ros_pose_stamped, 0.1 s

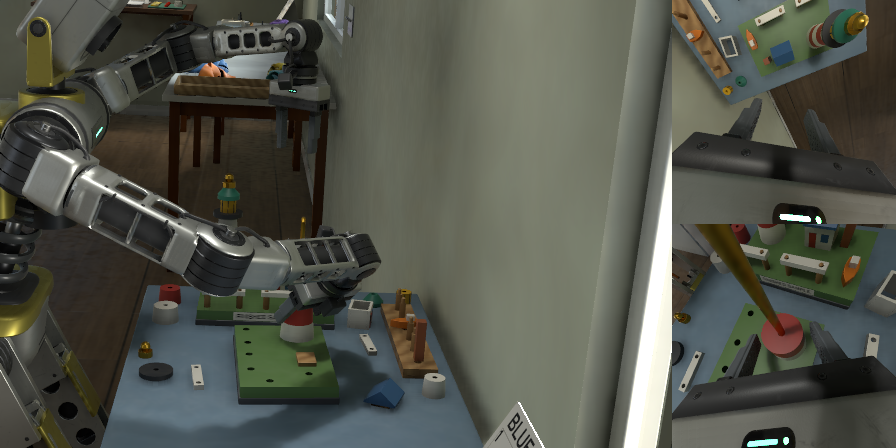R 456 19 77, -38 60 -70, 84 54 0, 69. L 450 300 316, 0 0 -100, -82 58 0, 60. Base. Camera 347 -1670 728, 9 96 -28, 100 -8 6
right_pose: {position: {x: 0.4556, y: 0.0190, z: 0.0770}, orientation: {x: -0.441, y: -0.811, z: -0.186, w: 0.338}}
right_gripper: {position: 0.0692}
left_pose: {position: {x: 0.4501, y: 0.3001, z: 0.3164}, orientation: {x: -0.460, y: 0.888, z: -0.001, w: 0.000}}
left_gripper: {position: 0.0598}
base: {forward: 0.0000, left: 0.0000, turn_left: 0.000}

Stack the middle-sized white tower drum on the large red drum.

right_pose: {position: {x: 0.4647, y: 0.0045, z: 0.0940}, orientation: {x: -0.441, y: -0.811, z: -0.186, w: 0.338}}
left_pose: {position: {x: 0.4503, y: 0.2998, z: 0.3164}, orientation: {x: -0.460, y: 0.888, z: -0.001, w: 0.000}}
base: {forward: 0.0001, left: 0.0000, turn_left: 0.000}
